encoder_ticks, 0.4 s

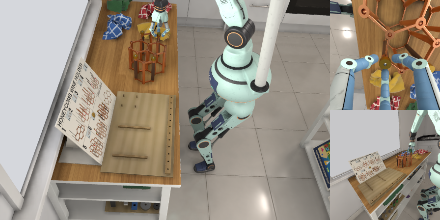R joints 41 21 113 8 39 -11, 323 -289 169, 0 0 -100, 81 -58 0, 33, tips 0 -24 146, 21 12 146, -21 12 146. Torso joints 268. Base. Camera 570 1184 1189, -14 -65 -75, -99 15 6
2509,2291,3338,2145,2494,1919,33,0,-24,146,21,12,146,-21,12,146,268,0,0,2048

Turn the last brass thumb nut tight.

2509,2291,3339,2145,2493,1346,32,0,-23,146,21,12,146,-20,12,146,268,0,0,2048
